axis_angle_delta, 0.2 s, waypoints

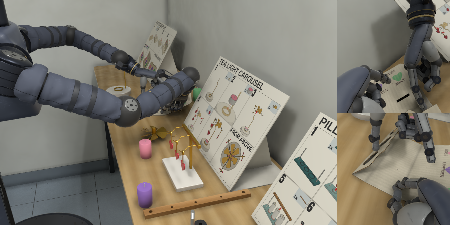R 581 -22 795, -41 -2 -91, 32 93 -16, 0, tips 33 78 95, 29 110 121, 5 40 64, -10 38 59, -22 37 55. L 585 88 848, 19 -33 -93, -84 43 -33, 68, tips 15 9 123, 15 -106 124, 6 -44 74, -10 -40 66, -22 -39 60. Base. Camera 155 -1129 1355, 34 85 -42, 93 -38 -2

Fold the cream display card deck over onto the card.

right position: -0.3 -0.4 -1.2; rotation: -0.93 0.34 0.10 3.0; thumb: 0.0 -0.1 0.0; index: -0.4 -1.2 0.4; middle: 0.0 0.0 0.0; ring: 0.0 0.0 0.0; little: 0.0 0.0 0.0
left position: -0.4 -1.2 0.3; rotation: -0.24 -0.88 0.40 6.3; gripper: 6.8; thumb: 0.0 0.0 0.0; index: 0.0 0.0 0.0; middle: 0.0 0.0 -0.1; ring: 0.0 0.0 -0.1; little: 0.0 0.0 -0.1
base: 0.0 0.0 0.0
